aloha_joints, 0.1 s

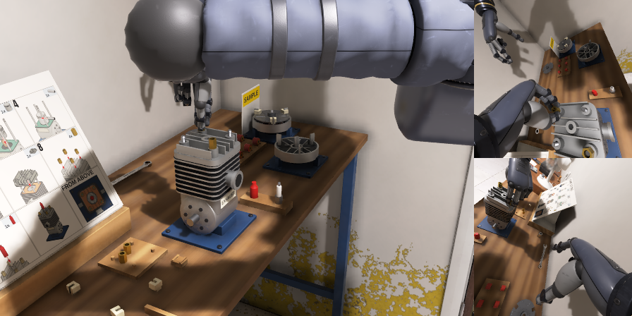R joints 107 57 -112 75 130 -61 -54, 600 -326 1092, 0 0 -100, 48 88 0, 96, tips 15 -12 123, 24 104 125, 7 106 125, -10 40 66, -21 39 59. L joints 92 22 -101 98 91 -43 -2, 491 -64 1017, 1 0 -100, -23 97 0, 6, tips 16 -36 124, 24 -56 125, 6 -57 125, -10 -42 56, -22 -42 51. Torso joints 755. Base. Camera 176 841 1380, 24 -88 -42, -97 -25 -1
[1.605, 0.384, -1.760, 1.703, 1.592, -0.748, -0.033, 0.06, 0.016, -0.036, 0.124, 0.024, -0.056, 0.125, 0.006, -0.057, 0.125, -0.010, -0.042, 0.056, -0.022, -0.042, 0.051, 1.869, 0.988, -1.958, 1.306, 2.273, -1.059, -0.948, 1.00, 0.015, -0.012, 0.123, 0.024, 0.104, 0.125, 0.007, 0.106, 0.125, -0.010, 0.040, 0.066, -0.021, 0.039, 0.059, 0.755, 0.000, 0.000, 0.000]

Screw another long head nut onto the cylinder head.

[1.519, 0.356, -1.648, 1.555, 1.857, -0.903, -0.572, 0.00, 0.016, -0.047, 0.120, 0.022, -0.050, 0.123, 0.006, -0.052, 0.123, -0.010, -0.042, 0.056, -0.022, -0.042, 0.051, 1.869, 0.986, -1.958, 1.305, 2.274, -1.059, -0.948, 1.00, 0.015, -0.012, 0.123, 0.024, 0.105, 0.124, 0.007, 0.106, 0.125, -0.010, 0.040, 0.066, -0.021, 0.039, 0.059, 0.755, 0.000, 0.000, 0.000]
